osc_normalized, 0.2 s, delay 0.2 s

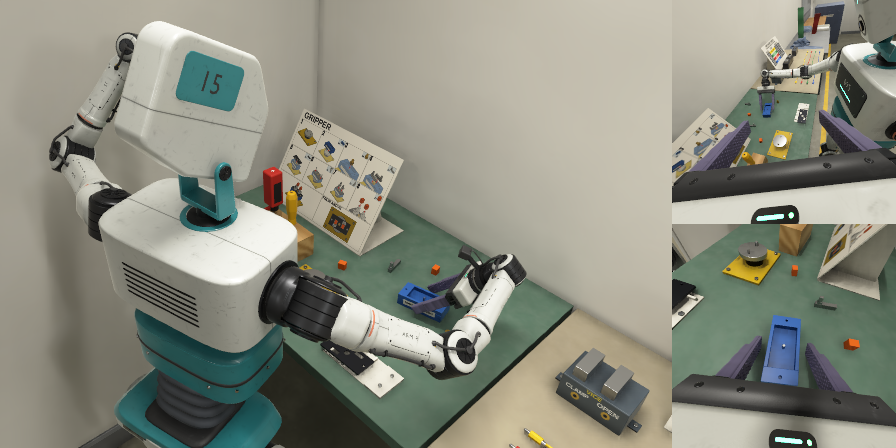R 535 -277 31, 3 70 -71, 100 -4 0, 82. L 350 206 463, 7 -86 -50, -100 -8 1, 128. Base. Camera -569 -616 1068, 71 39 -59, 51 -86 4

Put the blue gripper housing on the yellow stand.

[-0.001, 0.003, 0.001, 0.000, 0.000, -0.006, -0.28, 0.000, 0.000, 0.000, 0.000, 0.000, 0.000, -1.00, 0.000, 0.000, 0.000]
